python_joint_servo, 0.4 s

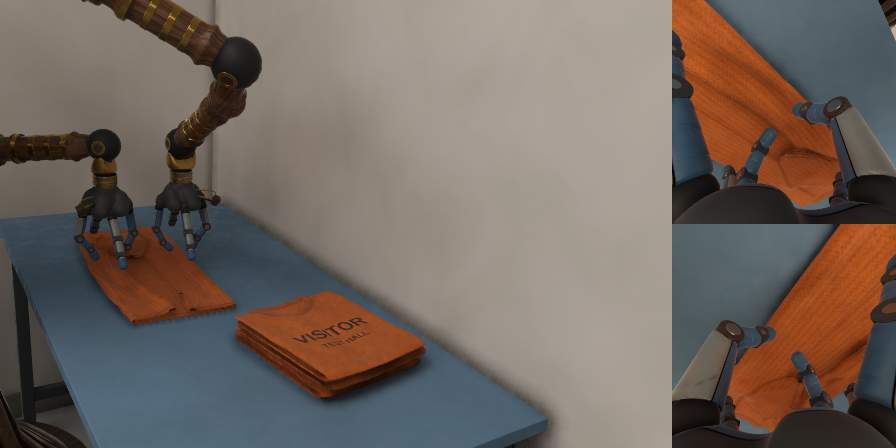R joints 57 67 -133 103 51 -59 -76, 492 -264 869, 0 0 -100, -79 61 0, 40, tips 0 -30 179, 146 0 158, 0 30 179, -146 0 158. L joints -17 3 -46 95 2 -96 34, 318 -171 870, 0 0 -100, -88 47 0, 40, tips 0 29 179, 146 0 157, 0 -30 179, -146 0 158. Torso joints 613. Base. Camera -816 -1441 1489, 84 45 -30, 49 -87 7
right.servo_j([0.997, 1.168, -2.321, 1.806, 0.898, -1.026, -1.320])
right.gripper.move(0.040)
right.move_thumb(0.000, -0.030, 0.179)
right.move_index(0.146, 0.000, 0.158)
right.move_middle(0.000, 0.030, 0.179)
right.move_ring(-0.146, 0.000, 0.158)
left.servo_j([-0.288, 0.047, -0.794, 1.658, 0.031, -1.682, 0.597])
left.gripper.move(0.040)
left.move_thumb(0.000, 0.029, 0.179)
left.move_index(0.146, 0.000, 0.157)
left.move_middle(0.000, -0.030, 0.179)
left.move_ring(-0.146, 0.000, 0.158)
torso.move(0.613)
base.move(0.000, 0.000, 0.000)

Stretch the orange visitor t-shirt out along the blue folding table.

right.servo_j([1.141, 1.208, -2.366, 1.872, 0.876, -1.012, -1.260])
right.move_index(0.147, 0.000, 0.157)
right.move_ring(-0.147, 0.000, 0.157)
left.servo_j([-0.416, 0.163, -0.849, 1.584, 0.124, -1.684, 0.783])
left.move_middle(0.000, -0.031, 0.179)
base.move(0.000, 0.000, 0.001)
